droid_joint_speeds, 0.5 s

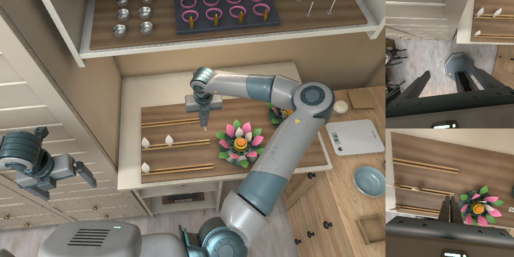R joints 119 54 -124 112 -78 75 61, 553 -332 149, 0 0 -100, -16 -99 0, 4. L joints 117 37 -78 137 -54 93 -77, 343 139 322, 0 0 -100, 0 -100 0, 128. Torso joints 720. Base. Camera -17 -174 1120, 50 -10 -86, -26 -97 -4

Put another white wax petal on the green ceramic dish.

[0.14, 0.51, 0.03, 0.45, -0.38, 0.12, 1.44, 0.95, 0.00, 0.00, 0.00, 0.00, 0.00, 0.00, 0.00, 0.00, 0.000, 0.000, 0.000, 0.000]
